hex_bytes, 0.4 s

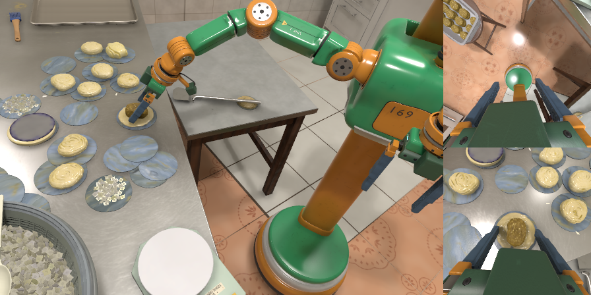R -167 586 666, -51 86 4, 9 1 100, 80. L 366 432 316, 0 100 0, -89 0 46, 80. Camera 1394, 9 73 68, 99 -12 0

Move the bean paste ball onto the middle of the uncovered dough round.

8E67F7570800800800014800800800800800800000
